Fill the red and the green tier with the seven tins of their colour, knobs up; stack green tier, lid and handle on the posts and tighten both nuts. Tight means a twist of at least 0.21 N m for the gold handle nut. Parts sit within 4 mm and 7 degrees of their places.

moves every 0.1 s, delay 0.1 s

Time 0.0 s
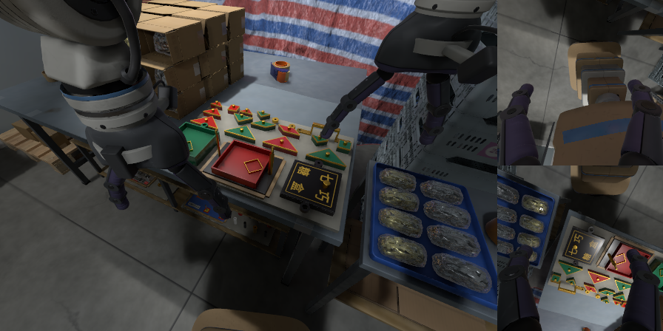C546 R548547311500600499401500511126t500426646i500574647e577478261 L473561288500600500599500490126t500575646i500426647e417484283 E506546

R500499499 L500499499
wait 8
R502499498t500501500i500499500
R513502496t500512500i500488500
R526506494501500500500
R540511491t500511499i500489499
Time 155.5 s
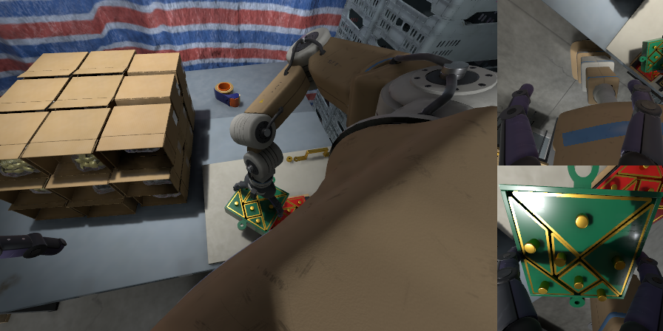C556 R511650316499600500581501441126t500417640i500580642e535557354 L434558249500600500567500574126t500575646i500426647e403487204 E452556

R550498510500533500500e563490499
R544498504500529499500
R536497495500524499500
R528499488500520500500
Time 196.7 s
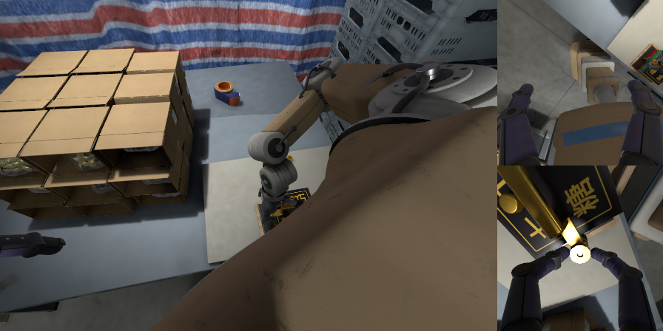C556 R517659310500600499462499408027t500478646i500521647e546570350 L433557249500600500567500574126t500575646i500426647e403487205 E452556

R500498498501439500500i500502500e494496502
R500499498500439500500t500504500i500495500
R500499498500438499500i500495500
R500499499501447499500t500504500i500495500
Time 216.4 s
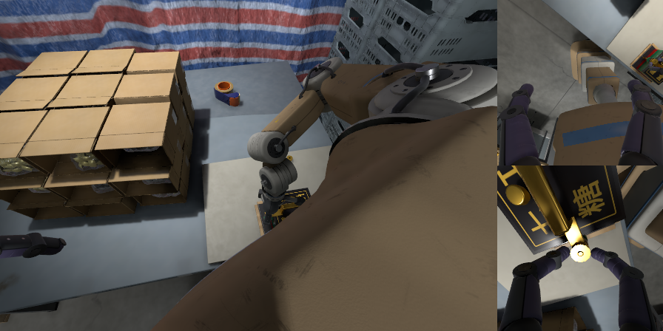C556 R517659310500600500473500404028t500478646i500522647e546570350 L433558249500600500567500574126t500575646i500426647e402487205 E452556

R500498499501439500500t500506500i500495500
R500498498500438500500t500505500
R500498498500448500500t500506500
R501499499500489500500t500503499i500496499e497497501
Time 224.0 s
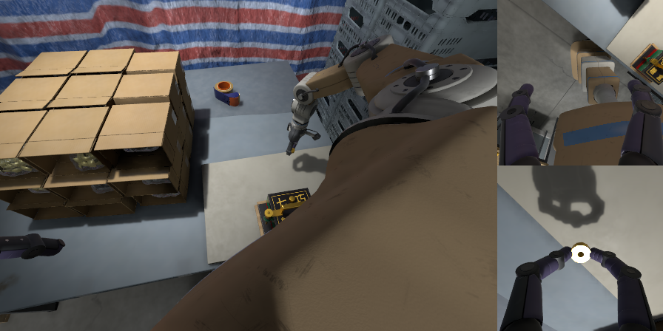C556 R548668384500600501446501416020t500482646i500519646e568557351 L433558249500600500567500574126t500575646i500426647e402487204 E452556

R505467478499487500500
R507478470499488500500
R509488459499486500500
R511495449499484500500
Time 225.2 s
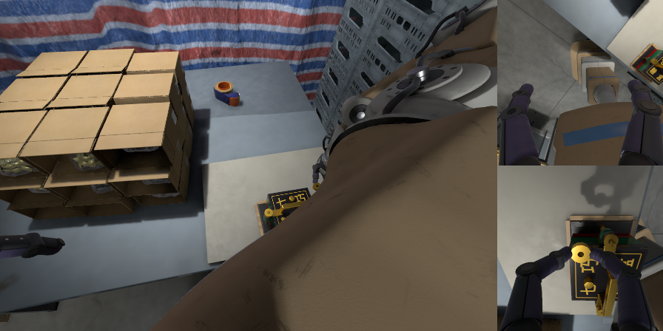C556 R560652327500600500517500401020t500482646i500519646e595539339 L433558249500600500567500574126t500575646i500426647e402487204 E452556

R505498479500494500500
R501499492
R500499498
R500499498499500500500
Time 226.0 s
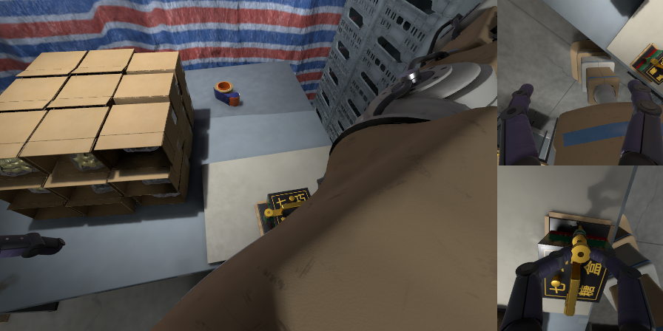C556 R562652317500600499527499404020t500482646i500519646e595539338 L433558249500600500567500574126t500575646i500426647e402487205 E452556

R500500499
R499502499
R499503499
R500503499
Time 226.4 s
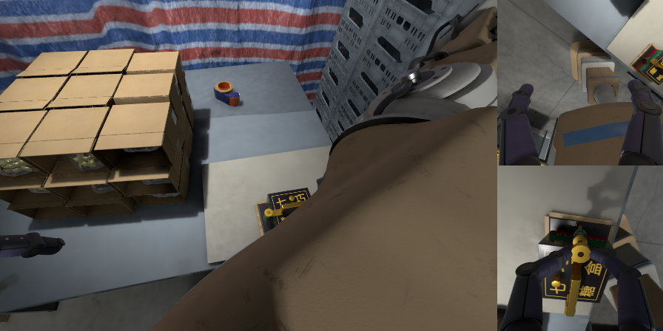C556 R562653318500600499527499404020t500482646i500519646e595540338 L433558249500600500567500574126t500575646i500426647e402487205 E452556

R500504498
R500504498
R500504499
R500504499
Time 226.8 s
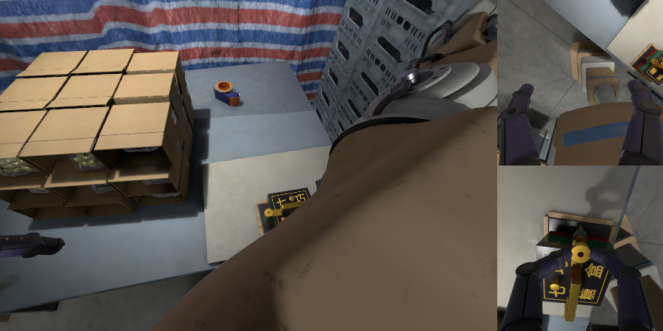C556 R562655318500600499527499404020t500482646i500519646e594542339 L433558249500600500567500574126t500575646i500426647e402487204 E452556

R500504499
R500503498
R500503498
R500504499
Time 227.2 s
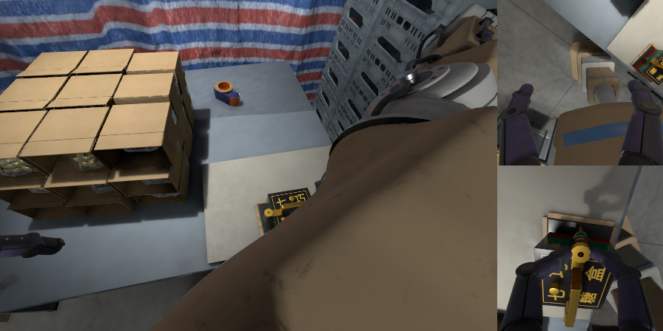C556 R561657318500600499527499404020t500482646i500519646e593543340 L433558249500600500567500574126t500575646i500426647e402487204 E452556

hold
hold
hold
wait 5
R500499498501514500500
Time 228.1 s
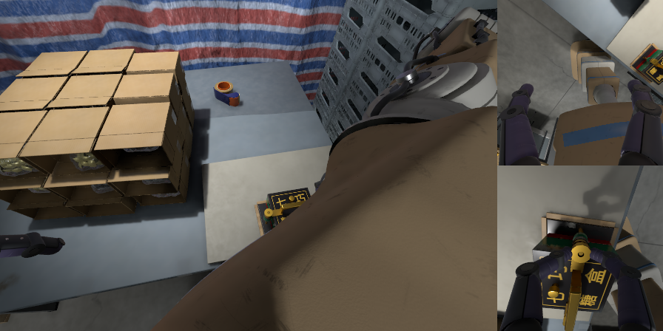C556 R562659318500600499527499404020t500483645i500519646e592544340 L433558249500600500567500574126t500575646i500426647e402487205 E452556

R500499498501527500500
R500499498500533500500
R500499498500535501500
R500499498500534501500
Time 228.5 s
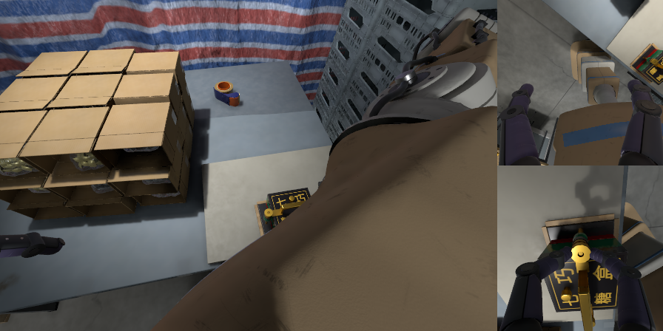C556 R562659318500600500496500400020t500482645i500519646e592544340 L433558249500600500567500574126t500575646i500426647e402487205 E452556

R500499498500534500500
R500499498500534500500
R500499498500532500500t500513495i500481493
R500499498500520500500t500504499i500493498
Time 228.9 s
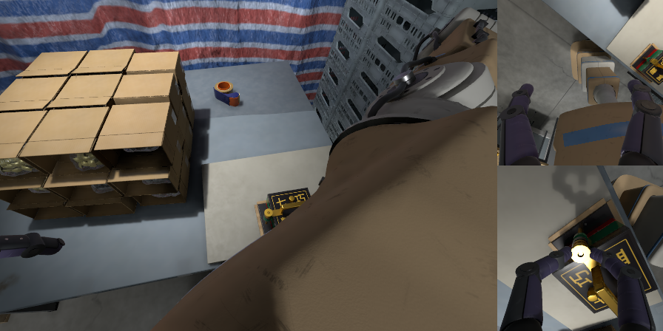C556 R562659317500600500448500414020t500482645i500519646e592544340 L433558249500600500567500574126t500575646i500426647e402487204 E452556

R500500498500504500500t500499500i500501500
R500500498500477500500t500497500i500503500
R500500498500453500500t500497500i500504500
R500499498500440500500
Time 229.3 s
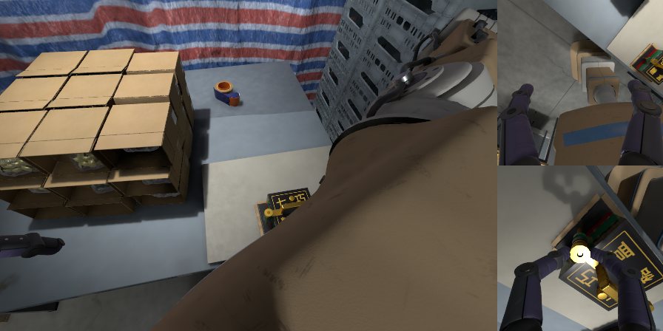C556 R562659317500600500444500417024t500480646i500520646e592545340 L433558249500600500567500574126t500575646i500426647e402487205 E452556

R500499499500438500500
R500498499501439500500t500500499
R501498499501439500500t500505500i500496500
R501499499501438499500
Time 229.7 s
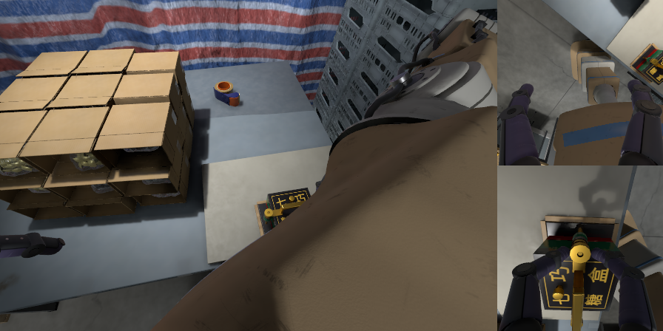C556 R562659317500600500528500404029t500478646i500523646e592545340 L433558249500600500567500574126t500575646i500426647e402487204 E452556

R500499499500447499500t500501500
R500499498500488500500t500502499i500497499
R500499498500534501500t500509497i500487496
R500498498500556500500t500515494i500479491
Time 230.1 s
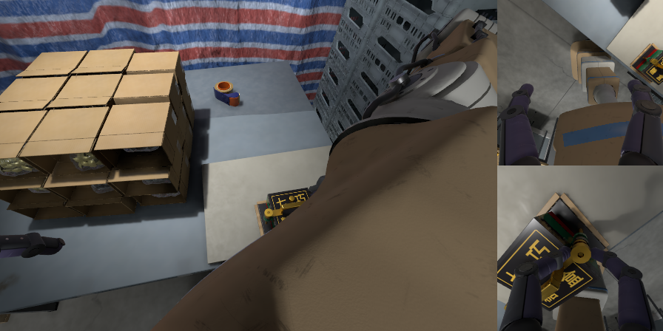C556 R562659317500600500578500438024t500480646i500521646e592545340 L433558249500600500567500574126t500575646i500426647e402487204 E452556

R501498499500560500500t500517493i500476490
R500498499500560500500t500518493i500476490
R501498498500562500500
R500498498500562500500
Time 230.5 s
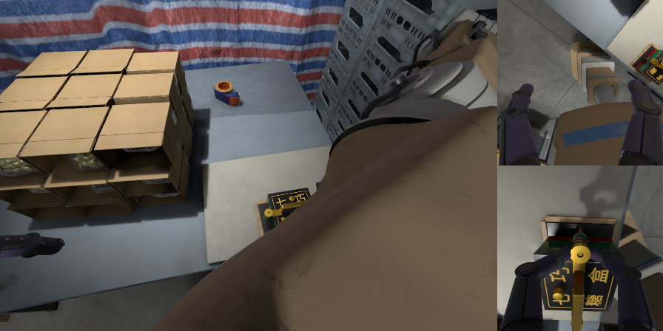C556 R562659317500600500506500400020t500482645i500519646e592545340 L433558249500600500567500574126t500575646i500426647e402487204 E452556

R500498498500557500500t500513495i500482493
R500498498500537500500t500504498i500494498
R500498498500511500500t500499500i500501500
R500498498500478500500t500497500i500503500
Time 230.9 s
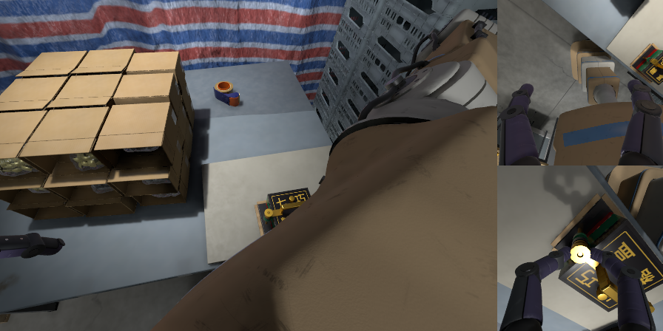C556 R562659317500600500438500422020t500482646i500519646e592545340 L433558249500600500567500574126t500575646i500426647e402487204 E452556

R500498498500453500500t500497500i500504500
R500499499500441500500i500503500
R500499499500439500500i500501500
R500499499501440500500
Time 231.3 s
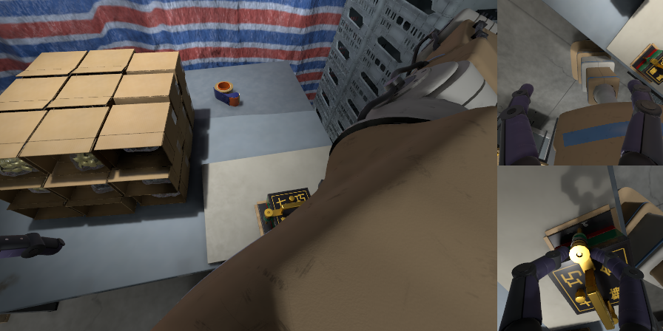C556 R562659317500600500485500401028t500477646i500522646e592545340 L433558249500600500567500574126t500575646i500426647e402487205 E452556

R500498499501440500500t500504500i500496500
R500498499500438500500
R501499499500446500500t500504500
R501499499500489500500t500502499i500496499
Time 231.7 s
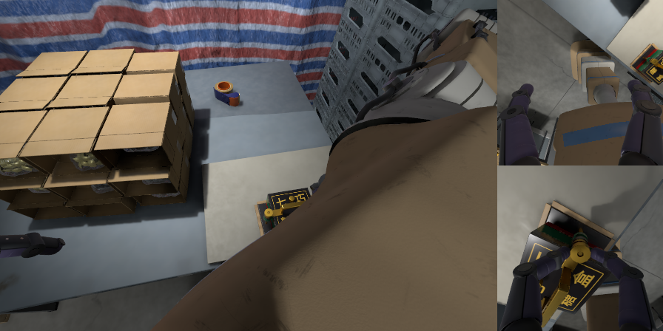C556 R562659317500600500567500426025t500479646i500521646e592545340 L433558249500600500567500574126t500575646i500426647e402487205 E452556

R500499498500533500500t500508497i500486495
R500499498500556500500t500515494i500478491
R500498499501562500500t500516493i500477490
R500498499500562500500t500517493i500477490
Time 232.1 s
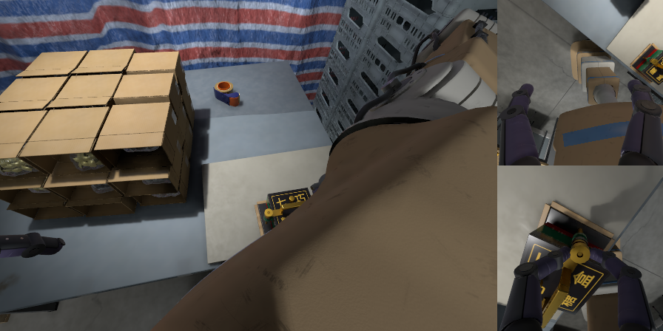C556 R562659317500600500548500412021t500481646i500518646e592545340 L433558249500600500567500574126t500575646i500426647e402487204 E452556

R500498498500562500500
R500498498500561500500
R500498498500557500500t500513495i500482493
R500498498500537500500t500504498i500494498
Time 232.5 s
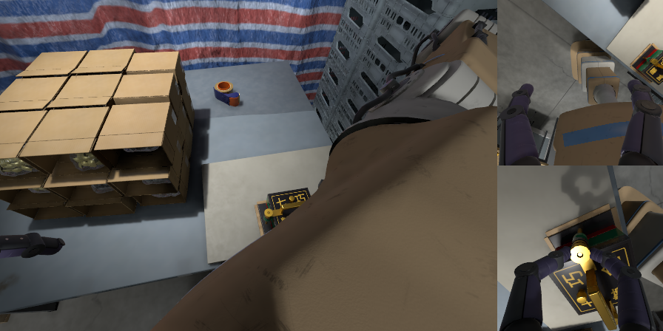C556 R562659317500600500462500408020t500481645i500518646e592545340 L433558249500600500567500574126t500575646i500426647e402487204 E452556

R500498498500511500500t500499500i500501500
R500498498500478500500t500497500i500503500
R500498499500453500500i500503500
R500498499500442500500
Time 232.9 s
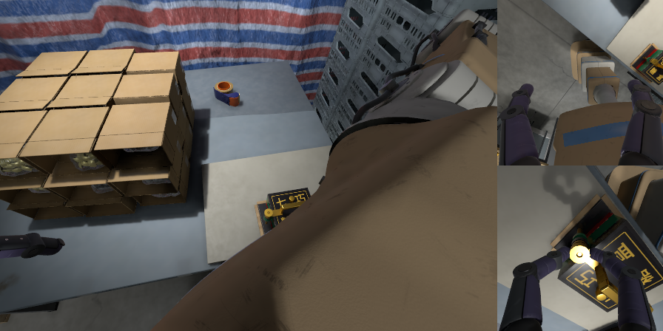C556 R562659317500600500445500416024t500479646i500520646e592545340 L433558249500600500567500574126t500575646i500426647e402487204 E452556

R500499499500439500500
R500499499500438500500
R500499499501438500500t500504501i500497501
R501499499501438500500
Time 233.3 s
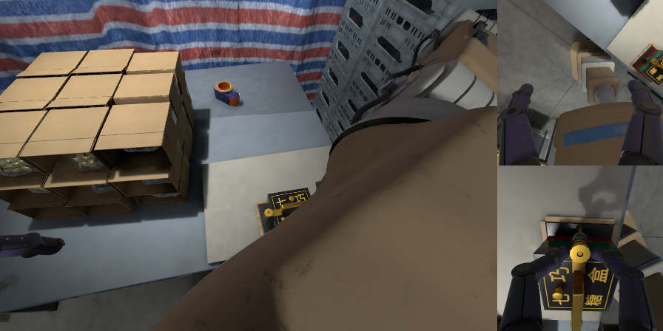C556 R562659317500600500517499401027t500478645i500522646e592545340 L433558249500600500567500574126t500575646i500426647e402487205 E452556

R501499498500447500500i500500501
R500498498500488500500t500503498i500495498
R500498499500533500500t500509496i500486495
R500499499500556500500t500515493i500477490
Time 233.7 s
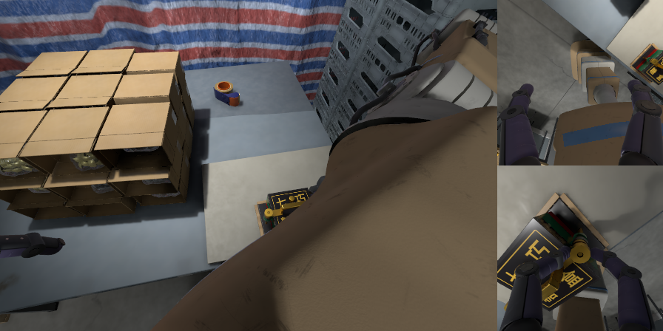C556 R562659317500600500578500438024t500480647i500521647e592545340 L433558249500600500567500574126t500575646i500426647e402487204 E452556

R500499499500562500500t500516493i500476489
R500498498500561500500t500517493i500476489
R500498498500562500500i500476490
R500498498501561500500
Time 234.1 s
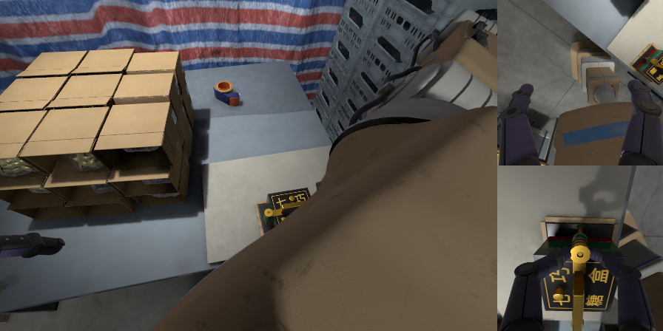C556 R562659317500600500516500401020t500481645i500518646e592545340 L433558249500600500567500574126t500575646i500426647e402487204 E452556

R500498498501556500500t500513495i500482493
R500498498500536501500t500504499i500494498
R500498498500511500500t500499500i500501500
R500498498500478500500t500497500i500503500
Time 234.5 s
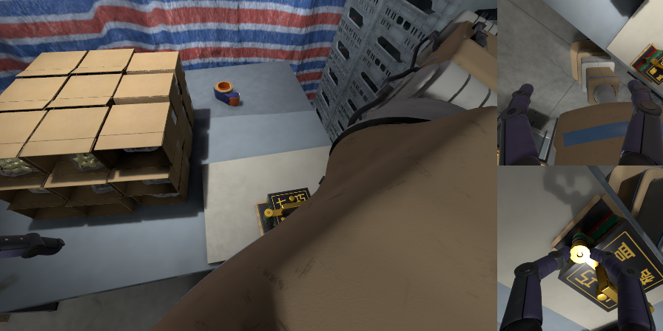C556 R562659317500600500436500424021t500481646i500518646e592545340 L433558249500600500567500574126t500575646i500426647e402487204 E452556

R500498499500453500500i500503500
R500498499500442500500
R501499499500438500500
R500499499500439500500
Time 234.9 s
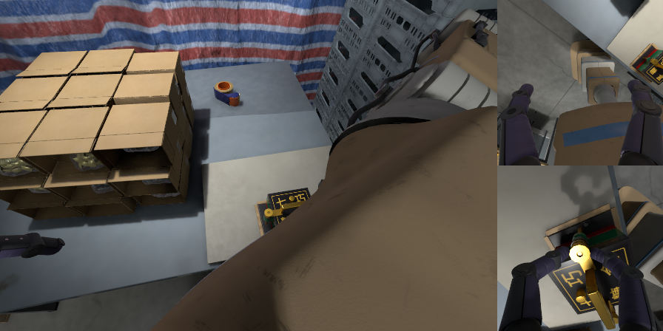C556 R562659317500600500484500401027t500477646i500521646e592545340 L433558249500600500567500574126t500575646i500426647e402487204 E452556

R500499499501439500500t500504501i500497501
R500498498501439500500
R501498498500442499500t500504500i500496500
R501499499500463499500t500503498i500494498
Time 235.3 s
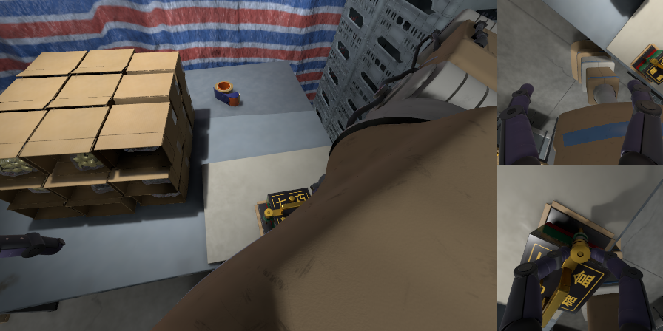C556 R562659317500600500558500418026t500479646i500521647e593545340 L433558249500600500567500574126t500575646i500426647e402487205 E452556

R500499499500486500500t500510495i500486494
Rt500516493i500478490
Rt500517493i500477490
R500498499501504500500t500517493i500477490
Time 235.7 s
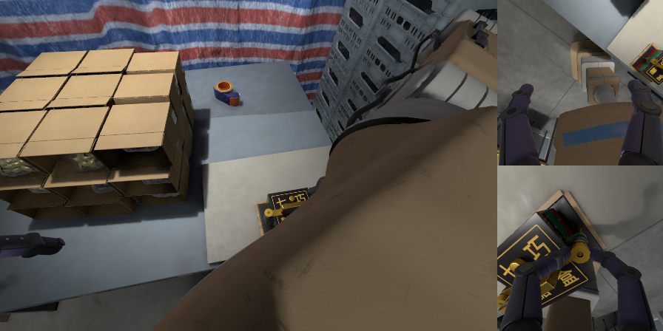C556 R562659317500600500587500451021t500481645i500518646e592545340 L433558249500600500567500574126t500575646i500426647e402487204 E452556

R500498499501525500500
R500498498500548501500
R500498498500559501500
R500498498500560500500
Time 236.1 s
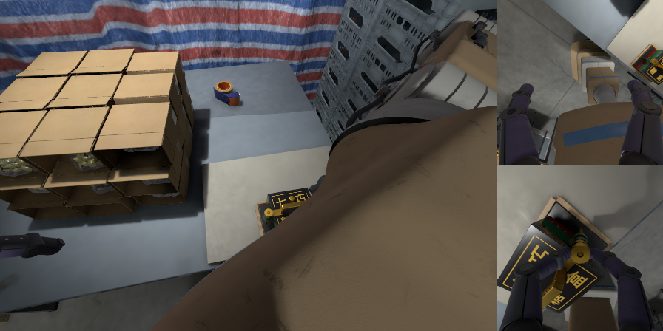C556 R562659317500600500573500432020t500482645i500518646e592545340 L433558249500600500567500574126t500575646i500426647e402487204 E452556

R500498498500561500500
R500498498500562500500
R500498498500561500500
R500498498500557501500t500513495i500482493
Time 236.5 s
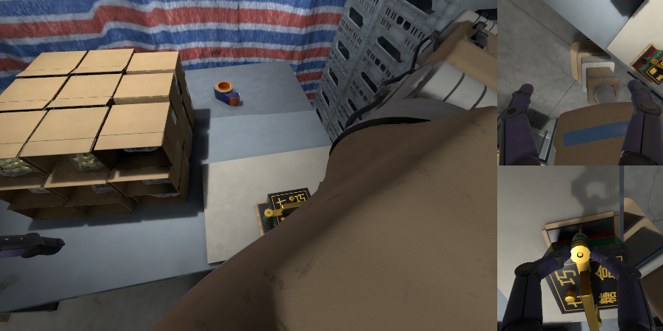C556 R562659317500600500483500402020t500482645i500518646e592545340 L433558249500600500567500574126t500575646i500426647e402487204 E452556

R500498498500537501500t500504498i500494498
R500498498500511500500t500499500i500501500
R500498499500478499500t500497500i500503500
R500498499500452500500i500503500
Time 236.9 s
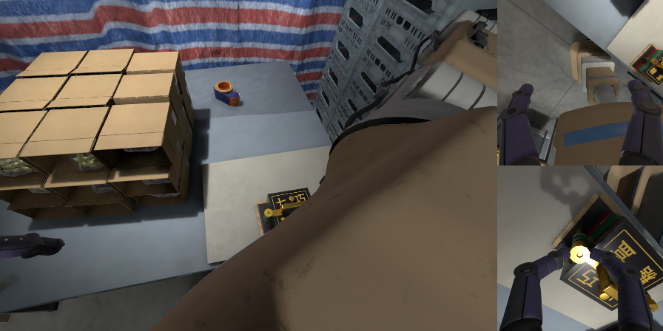C556 R562659317500600500435500424022t500480646i500519646e592545340 L433558249500600500567500574126t500575646i500426647e402487204 E452556

R500498499500440500500
R500498499500440500500i500501500
R500499499500439500500t500499500
R500499499501438500500t500504501i500497501
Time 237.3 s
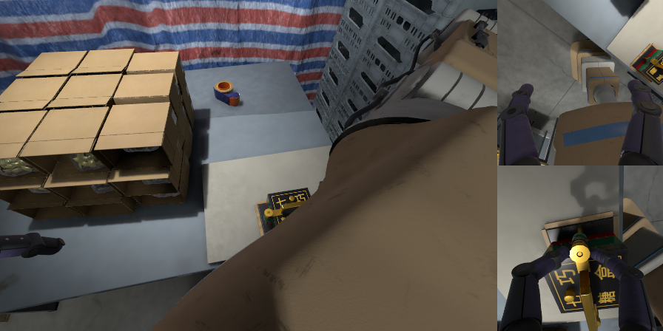C556 R562659317500600500506500400027t500478646i500522646e592545340 L433558249500600500567500574126t500575646i500426647e402487205 E452556

R500499499501437500500
R501498498500447500500i500500501
R501499498500488500500t500501500i500499500
R500499499500533500500t500507497i500489496
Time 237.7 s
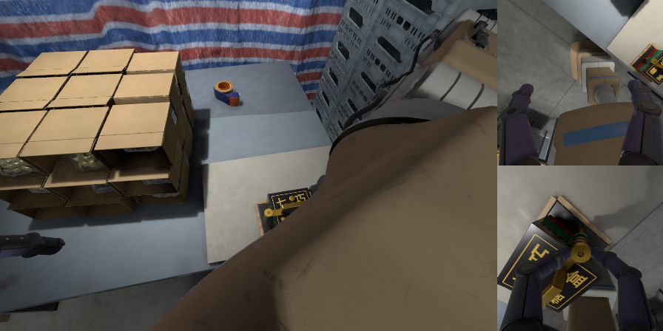C556 R562659317500600500579500439024t500480647i500521647e593545340 L433558249500600500567500574126t500575646i500426647e402487205 E452556

R500499499500557500500t500514494i500480492
R501498499500561500500t500519492i500474488
R500498498500561500500i500475489
R500498498500562500500
